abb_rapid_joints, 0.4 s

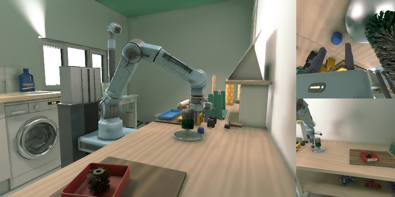R joints 29 35 42 97 -46 68 -137, 577 -5 881, 1 -1 -100, -63 -78 0, 52. Torso joints 387. Camera 748 -856 1091, -45 89 -12, 89 45 0
MoveAbsJ [28.8,35.2,42.2,97.0,-46.3,68.3,-136.6], vmax, fine, tool0;
g_MoveTo 52.3;
Set_torso [386.8];

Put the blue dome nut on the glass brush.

MoveAbsJ [27.3,37.7,40.9,98.0,-47.2,64.6,-133.4], vmax, fine, tool0;
g_MoveTo 38.5;
